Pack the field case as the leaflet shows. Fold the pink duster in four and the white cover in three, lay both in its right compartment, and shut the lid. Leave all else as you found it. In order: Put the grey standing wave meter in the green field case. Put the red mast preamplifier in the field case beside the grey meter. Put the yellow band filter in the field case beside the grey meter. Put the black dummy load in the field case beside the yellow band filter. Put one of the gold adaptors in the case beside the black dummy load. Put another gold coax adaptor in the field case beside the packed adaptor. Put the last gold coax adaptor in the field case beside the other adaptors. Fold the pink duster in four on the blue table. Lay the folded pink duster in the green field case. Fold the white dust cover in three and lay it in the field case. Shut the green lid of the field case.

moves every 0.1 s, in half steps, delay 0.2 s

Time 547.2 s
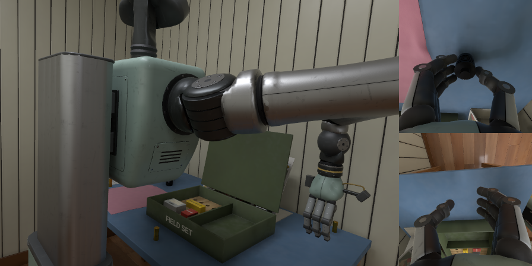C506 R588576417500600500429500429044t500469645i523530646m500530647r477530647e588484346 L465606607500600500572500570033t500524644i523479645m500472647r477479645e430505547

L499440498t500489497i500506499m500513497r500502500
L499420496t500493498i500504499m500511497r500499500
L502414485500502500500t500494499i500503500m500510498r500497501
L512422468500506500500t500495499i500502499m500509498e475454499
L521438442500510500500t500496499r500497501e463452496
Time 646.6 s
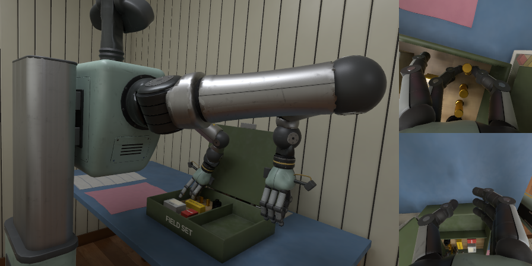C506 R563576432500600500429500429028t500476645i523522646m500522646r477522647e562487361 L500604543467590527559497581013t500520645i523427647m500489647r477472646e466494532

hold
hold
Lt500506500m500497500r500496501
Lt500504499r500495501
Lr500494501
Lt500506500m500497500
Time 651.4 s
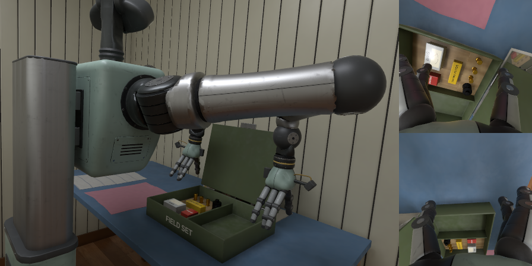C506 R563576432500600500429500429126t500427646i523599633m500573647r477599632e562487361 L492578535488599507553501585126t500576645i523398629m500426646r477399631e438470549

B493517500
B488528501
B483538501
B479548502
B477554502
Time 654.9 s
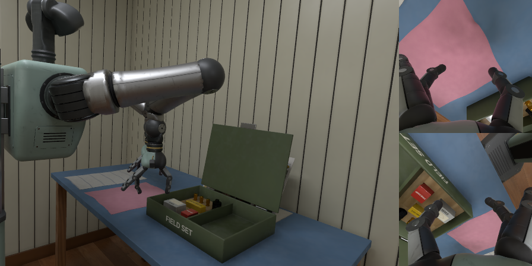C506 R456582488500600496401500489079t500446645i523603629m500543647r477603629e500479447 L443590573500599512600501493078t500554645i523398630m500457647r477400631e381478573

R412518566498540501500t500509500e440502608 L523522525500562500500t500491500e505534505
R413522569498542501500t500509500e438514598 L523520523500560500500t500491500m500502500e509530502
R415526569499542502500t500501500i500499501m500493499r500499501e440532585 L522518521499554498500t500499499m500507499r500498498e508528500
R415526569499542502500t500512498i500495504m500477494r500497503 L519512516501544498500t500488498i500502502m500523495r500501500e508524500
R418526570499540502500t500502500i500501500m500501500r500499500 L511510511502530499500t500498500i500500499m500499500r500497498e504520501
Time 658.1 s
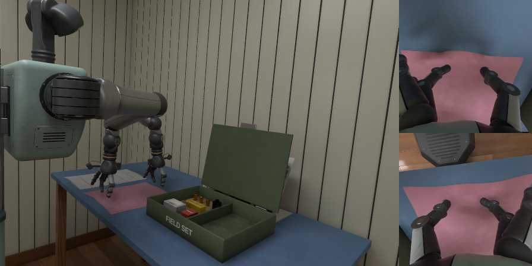C506 R399607534493599493432501573057t500461645i523602629m500536647r477602629e456502497 L451606582508599507568499427057t500538645i523397629m500463646r477400631e382492575

R501522498 L499522496
R501514498 L499512496
R501510496 L499510498
R499508496 L499508498
R501510496m500501501 L499504496
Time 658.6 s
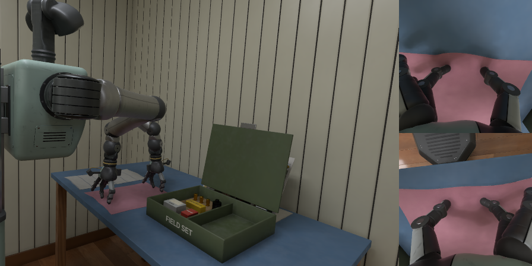C506 R399612534493599493432500573057t500461645i523602629m500536646r477602629e455505498 L450612582508599507568499427057t500538645i523397629m500463646r477400631e383496574

hold
L499504498
Rm500502501
Lm500499501
hold
R501508496t500502500m500499501 Lt500498500m500501501r500498498
R498506494t500505500m500496501 L499502498t500495500m500505501
R498504494 L501500498
Rt500505500m500495501 Lt500495500
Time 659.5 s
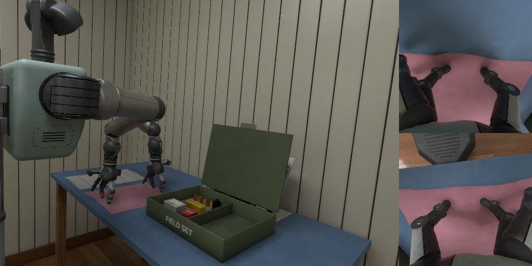C506 R399612534493600493432500573057t500461645i523602629m500536646r477602629e455506498 L450612582508599507568500427056t500538645i523397629m500464646r477400632e384496574

Rt500505500 Lt500495500m500505500r500497497
Rt500505500m500495500 Lt500495500m500505500
Rt500505500 L501502496500500500500t500495500m500505500
Rt500505500m500495500 Lt500495500m500505500
Rt500505500 Lt500495500
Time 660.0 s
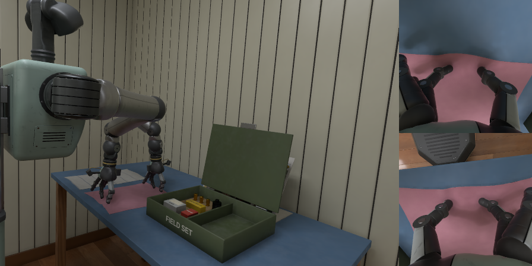C506 R399612534493599493432500573049t500466645i523602629m500533646r477602629e455506498 L451612583508599507568500427044t500531645i523397629m500469646r477401632e384496574

Rt500505500m500496501 Lt500495500m500504500
Rt500506500m500496501 Lt500495500m500504500
Rm500496501 Lt500495500m500504500
Rt500506500m500495500 Lt500495500m500504500
Rt500506500m500495500 Lt500495500m500504500
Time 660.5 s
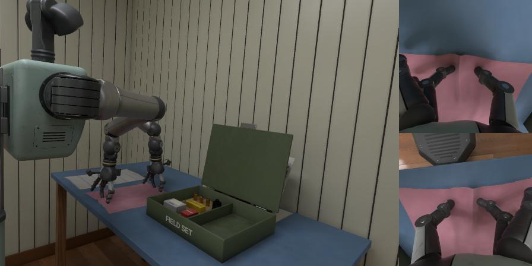C506 R399612534493599493432500573040t500471645i523602629m500529647r477602629e455506498 L451612582508599507568500427034t500525645i523397629m500473646r477401632e384496574

Rt500506500m500495500 Lt500495500m500504501
Rt500506500m500495500 Lt500495500m500504501
Rt500506499m500495500 Lt500495500m500504500
Rt500506499m500495500 Lt500495500m500505500
Rm500496500 Lt500495500m500505500
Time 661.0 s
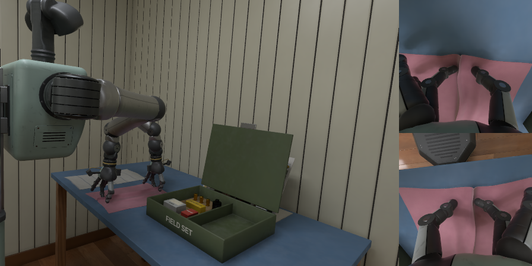C506 R399612534493599492432501573029t500476645i523602629m500523646r477602629e455505498 L451612582508599507568500427022t500519645i523397629m500478647r477401632e384496574

Rt500505500m500496500 Lt500495500m500505500
Rm500496500 Lt500495500m500505500
Rt500504500 Lt500495500m500505500
Rt500505500m500496500 Lt500495500m500505500
Rm500496501 L498502499t500495500m500505500
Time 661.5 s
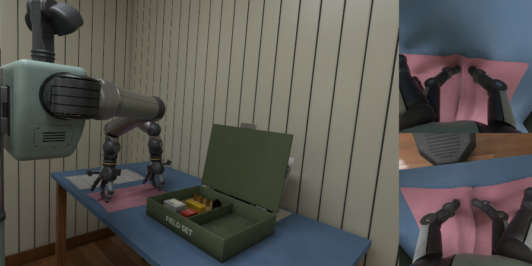C506 R399612534493599492432501573020t500481645i523602629m500518646r477602629e455506498 L451612582508599507568500427010t500513645i523397629m500485647r477401632e384496574

Rt500505500 Lt500495500m500505500
Rt500505500m500496500 Lt500495500m500505500
Rt500505500m500495500 Lt500495500m500506500
Rt500505500 Lt500494500m500506500
Rt500505500m500496500 Lt500496498i500500501m500506498
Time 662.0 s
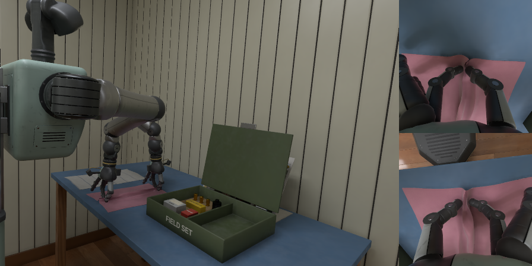C506 R399612534493599493432501573010t500486645i523602629m500513646r477602629e455505498 L451612582508599507568500427001t500508646i523397629m500489647r477401632e384496574

Rt500505500m500496500 Lt500492496i500503503m500512495r500499499
Rt500505500m500496500 Lt500489495i500506505m500516493r500503502
Rt500505500m500495500 Li500508507r500505504
Rt500501500m500495500 Li500507506r500505504
Rt500504498m500495498 Lt500483492i500503502m500525488
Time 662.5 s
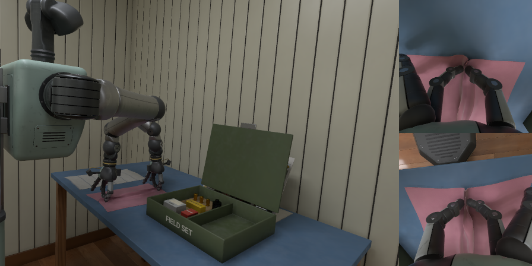C506 R399611534493599492432501573002t500490645i523602629m500509647r477602629e455505498 L451611582508599507568500427000t500507646i523403634m500489648r477405636e384496574

Rt500514493i500497503m500480490r500497503 Lt500474484m500538475
Rt500525486i500495504m500466478r500495504 Lt500467478i500502501m500546465
Rt500532479i500494505m500457466r500494505 Li500505503r500501501
Rt500532480i500494505r500494505 Li500506504r500502501
Ri500494505r500494505 Li500507504r500502501
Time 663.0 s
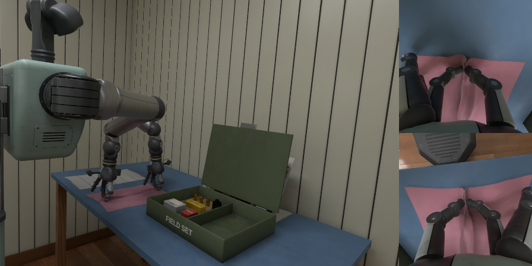C506 R399612534493599492432501573000t500490645i523598633m500507646r477598633e455505498 L451612582508599507568500427000t500507646i523410639m500490647r477409638e384496574

Ri500493505m500457467r500493505 Lr500502501
Ri500493504r500493504 Lr500504502
Ri500493504r500493504 Li500503502r500505503
Ri500493504r500493504 Li500504502r500505503
Ri500493504r500493504 Li500503501r500505502
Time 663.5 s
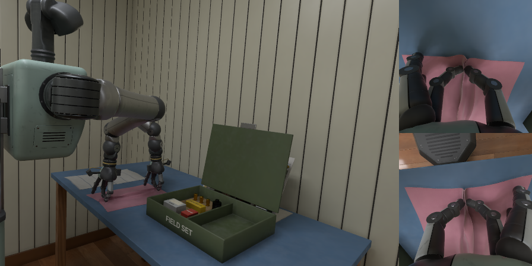C506 R399612534493599492432501573000t500490645i523588640m500507646r477588640e455505498 L451612582508599507568500427000t500507646i523417643m500490647r477414641e384496574

Ri500493504r500493504 Li500501500r500503501
Ri500494503r500494503 Li500501500r500502501
Ri500495502r500495502 Li500502501r500504502
hold
Lr500503501
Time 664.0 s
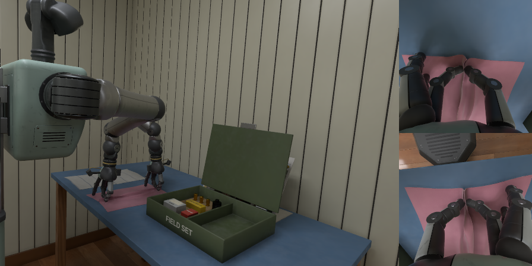C506 R399612534493599492432501573000t500490645i523579645m500507646r477579645e455505498 L451612582508599507568500427000t500507646i523421644m500490647r477419644e384496574

hold
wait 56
R493488504 L493486504
R488470509 L486468510
R482450517 L481448515
R477434521 L476432517
